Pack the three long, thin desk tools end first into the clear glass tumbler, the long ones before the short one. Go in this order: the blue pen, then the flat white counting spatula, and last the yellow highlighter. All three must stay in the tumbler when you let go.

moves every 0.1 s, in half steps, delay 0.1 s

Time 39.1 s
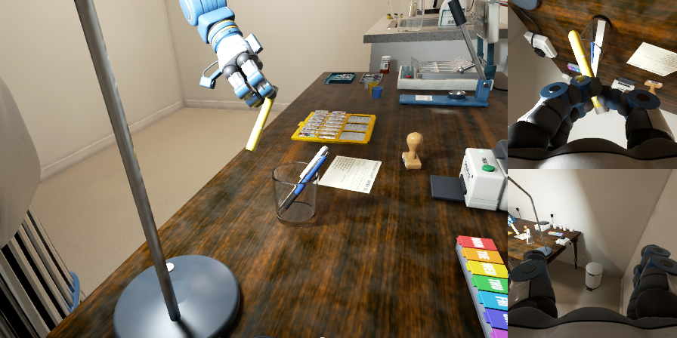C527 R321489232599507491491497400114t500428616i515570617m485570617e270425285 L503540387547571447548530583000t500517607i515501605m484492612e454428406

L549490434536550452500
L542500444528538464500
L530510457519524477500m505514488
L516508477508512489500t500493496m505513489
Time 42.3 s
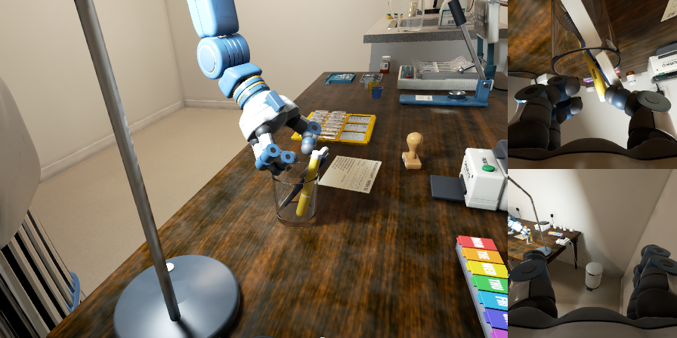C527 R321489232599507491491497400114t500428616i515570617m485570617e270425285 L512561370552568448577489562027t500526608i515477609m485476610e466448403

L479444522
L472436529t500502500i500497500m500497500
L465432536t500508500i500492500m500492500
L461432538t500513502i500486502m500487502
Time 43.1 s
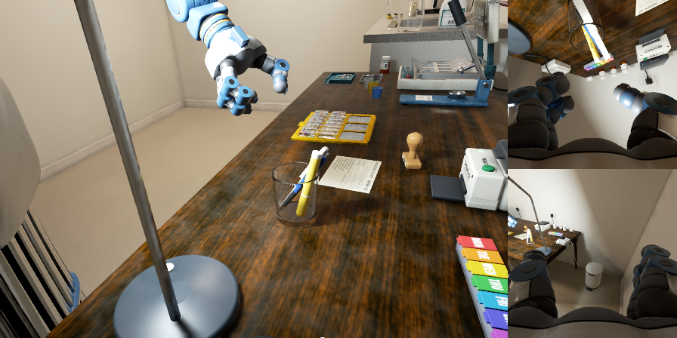C527 R320489232599507491491497400114t500428616i515570617m485570617e270425285 L498534384552568448577489562058t500541612i515461613m485461613e451422403

L489482512t500501500
hold
hold
hold
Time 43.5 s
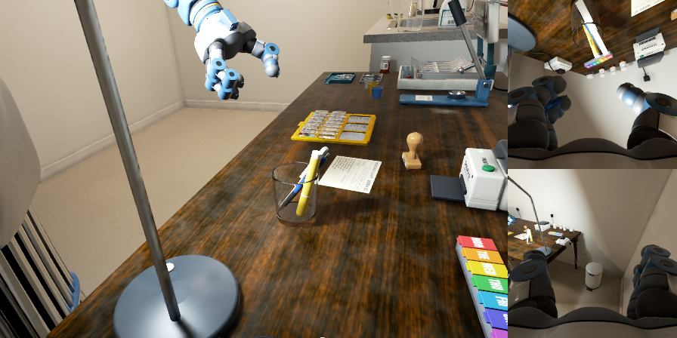C527 R321489232599507491491497400114t500428616i515570617m485570617e270425285 L497531386552568448577489562060t500542612i515460613m485459613e449420403

hold
hold
hold
hold
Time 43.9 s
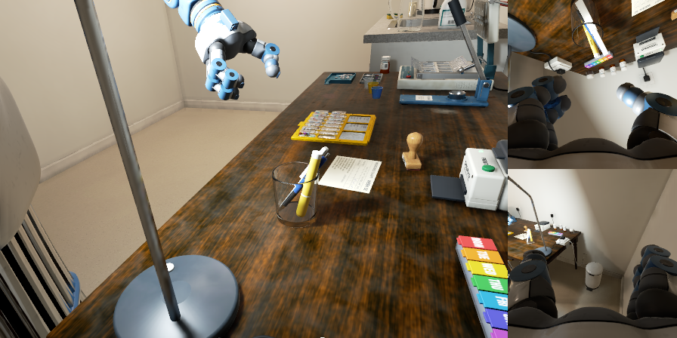C527 R321489232599507491491497400114t500428616i515570617m485570617e270425285 L497531386552568448577489562060t500542612i515460613m485459613e449420403

hold
hold
hold
hold
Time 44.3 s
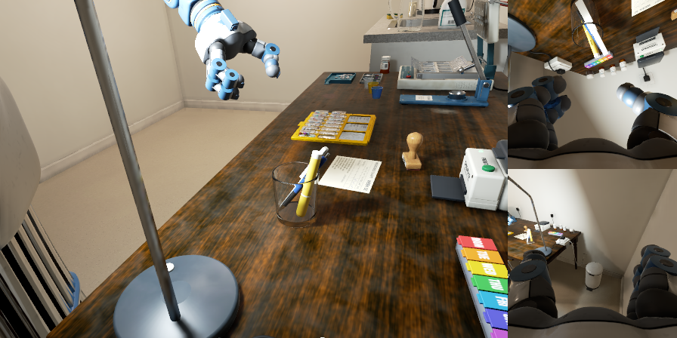C527 R321489232599507491491497400114t500428616i515570617m485570617e270425285 L497531386552568448577489562060t500542612i515460613m485459613e449420403

done
